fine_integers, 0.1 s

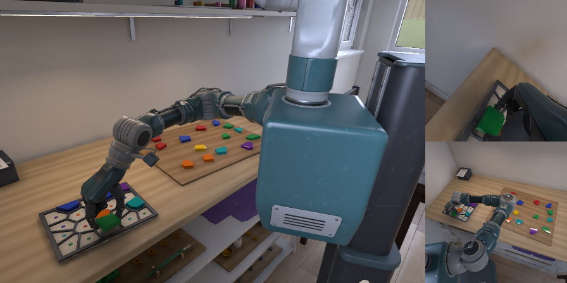R 467 38 40, 0 0 -100, 47 88 0, 27, tips 15 17 124, 15 74 125, 6 45 63, -10 43 56, -22 42 51. Base. Camera 87 480 503, 23 -88 -42, -96 -27 2
46696,3849,3995,-7574,-30463,69,2727,1476,1720,12416,1452,7368,12523,613,4527,6292,-1006,4326,5572,-2185,4190,5075,0,0,0

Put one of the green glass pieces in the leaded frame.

46765,3735,2919,-7485,-30543,90,1224,1495,2665,12278,1593,6385,12345,616,4451,6354,-1019,4354,5552,-2147,4189,5075,2,1,4
